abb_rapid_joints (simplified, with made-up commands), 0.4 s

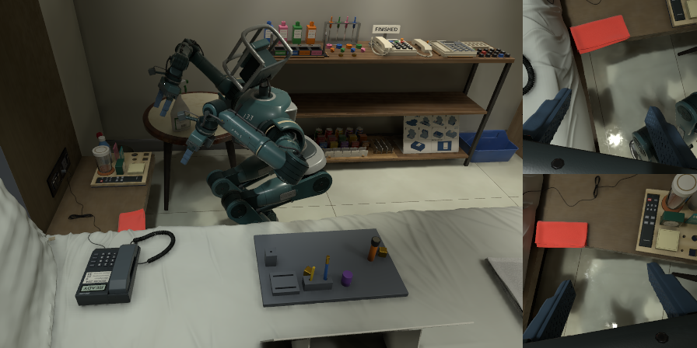R joints 137 48 -101 119 103 -86 -114, 417 -166 818, 48 3 -88, 6 -100 0, 79. L joints 129 63 -93 119 113 -82 18, 398 194 810, 35 -31 -88, -67 -74 0, 81. Torso joints 14. Base. Camera 684 1303 1547, -37 -72 -59, -90 43 4
T_ROB_R: MoveAbsJ [137.5,47.8,-100.6,118.6,103.3,-85.7,-113.7], v10, fine, tool0;
T_ROB_R: g_MoveTo 78.8;
T_ROB_L: MoveAbsJ [129.0,62.9,-92.8,118.7,113.4,-82.1,17.6], v10, fine, tool0;
T_ROB_L: g_MoveTo 80.7;
Set_torso [13.7];
Set_base [0.0,0.0,0.0];

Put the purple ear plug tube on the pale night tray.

T_ROB_R: MoveAbsJ [137.4,48.0,-100.6,118.7,103.2,-85.6,-113.7], v150, fine, tool0;
T_ROB_L: MoveAbsJ [129.0,62.7,-92.8,118.5,113.5,-82.3,17.6], v200, fine, tool0;
Set_base [-11.2,5.4,6.4];
